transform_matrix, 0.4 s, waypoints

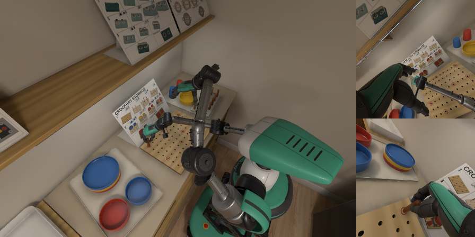R 653 82 978, 9 8 -99, 75 65 12, 7, tips 16 38 125, 21 60 126, 2 62 126, -10 40 66, -21 39 59. L 485 -58 1326, 0 0 -100, -100 0 0, 96, tips 15 12 123, 21 -106 124, 4 -106 125, -13 -107 122, -28 -104 102. Base. Camera 190 495 1895, 34 -56 -75, -83 -55 4
right matrix: -0.656 0.750 0.087 0.653 0.755 0.651 0.085 0.082 0.007 0.121 -0.993 0.978; gripper: 0.007; thumb: 0.016 0.038 0.125; index: 0.021 0.060 0.126; middle: 0.002 0.062 0.126; ring: -0.010 0.040 0.066; little: -0.021 0.039 0.059
left matrix: 0.000 -1.000 -0.002 0.485 -1.000 0.000 0.003 -0.058 -0.003 0.002 -1.000 1.326; gripper: 0.096; thumb: 0.015 0.012 0.123; index: 0.021 -0.106 0.124; middle: 0.004 -0.106 0.125; ring: -0.013 -0.107 0.122; little: -0.028 -0.104 0.102
base: 0.000 0.000 0.000

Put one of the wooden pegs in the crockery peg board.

right matrix: -0.656 0.749 0.088 0.653 0.755 0.651 0.085 0.082 0.006 0.122 -0.993 0.968; gripper: 0.000; thumb: 0.014 0.055 0.119; index: 0.020 0.053 0.124; middle: 0.004 0.053 0.122
left matrix: 0.000 -1.000 -0.002 0.485 -1.000 0.000 0.004 -0.058 -0.004 0.002 -1.000 1.326
